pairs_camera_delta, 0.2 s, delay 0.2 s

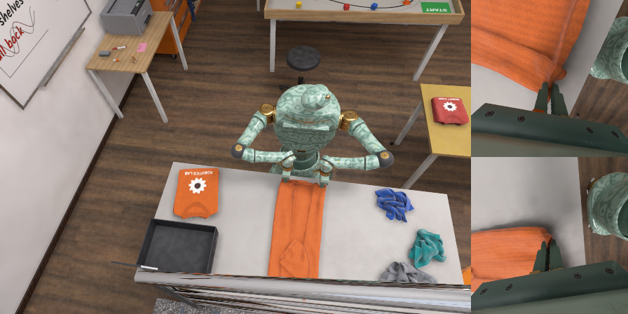R 315 146 1901, 6 68 73, 20 -73 66, 4. L 531 173 1860, 6 68 73, 18 -73 66, 8. Base. Camera 1766, -9 -53 -85

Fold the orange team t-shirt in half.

R: position x=+2 y=+14 z=+24 rotation rx=+5.2 ry=+0.5 rz=-0.9 grip=-2 | L: position x=+2 y=+16 z=+26 rotation rx=+5.6 ry=+0.3 rz=-1.2 grip=-3 | base forward=+0 left=+0 turn_left=+0.0
